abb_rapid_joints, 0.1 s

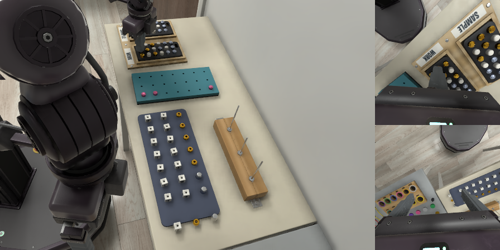R joints -21 126 25 119 -72 29 138, 404 -327 257, 0 0 -100, 0 100 0, 110. L joints 92 66 -116 121 -69 -11 119, 359 271 43, 0 1 -100, 40 92 1, 0. Torso joints 732. Base. Camera 496 -490 693, 5 60 -80, 99 8 12
T_ROB_R: MoveAbsJ [-20.6,126.0,25.0,118.9,-72.4,28.9,137.8], vmax, fine, tool0;
T_ROB_R: g_MoveTo 110.0;
T_ROB_L: MoveAbsJ [92.0,66.0,-115.7,120.7,-68.9,-11.4,118.8], vmax, fine, tool0;
T_ROB_L: g_MoveTo 0.0;
Set_torso [732.3];
Set_base [0.0,0.0,0.0];

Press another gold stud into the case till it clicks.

T_ROB_R: MoveAbsJ [-19.9,125.7,25.0,119.1,-72.9,29.1,137.7], vmax, fine, tool0;
T_ROB_L: MoveAbsJ [93.4,65.4,-115.6,121.8,-69.9,-10.4,120.6], vmax, fine, tool0;
T_ROB_L: g_MoveTo 0.4;
Set_torso [730.4];
